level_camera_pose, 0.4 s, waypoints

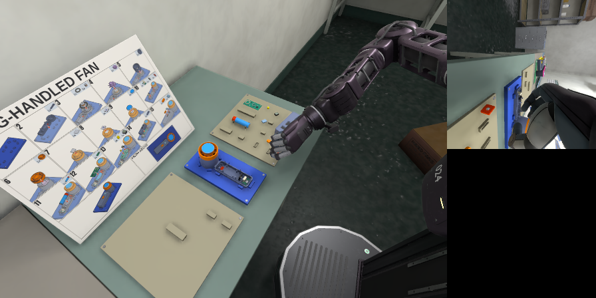R 120 506 395, -70 66 28, -38 -1 -93, 12, tips 14 22 91, 15 57 91, 5 37 62, -8 34 56, -18 33 50. Base. Camera 561, -2 79 61, 100 2 0
R530627349430566528462499407012t500500500i500500500m500500500r500500500l500500500 B500500500

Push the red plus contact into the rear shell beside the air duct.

R529627348430566528462499407012i499500501l501500499 B487487500
